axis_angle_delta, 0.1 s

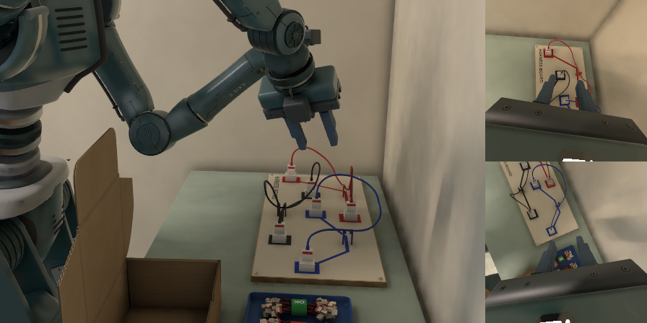R 514 -92 1066, 32 44 -84, 94 -25 22, 39. L 502 297 1016, 25 60 -76, 95 -30 8, 39. Base. Camera 451 -1033 1335, -5 95 -31, 100 6 0

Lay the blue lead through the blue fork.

right position: 0.0 0.0 0.0
left position: 0.0 0.0 0.0
base: -0.1 3.0 1.5
